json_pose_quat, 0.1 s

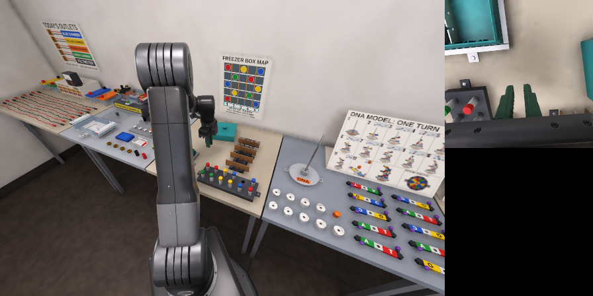R 524 -253 891, 0 0 -100, 64 -77 0, 15. Base. Camera -93 -37 1443, 67 -32 -67, -43 -90 0
{"arm": {"position": [0.524, -0.253, 0.891], "rotation": [0.003, -0.940, -0.342, 0.000], "gripper": 0.015}, "base": [0.000, 0.000, 0.000]}

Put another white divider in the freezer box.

{"arm": {"position": [0.513, -0.307, 0.891], "rotation": [0.000, -0.940, -0.342, 0.001]}}
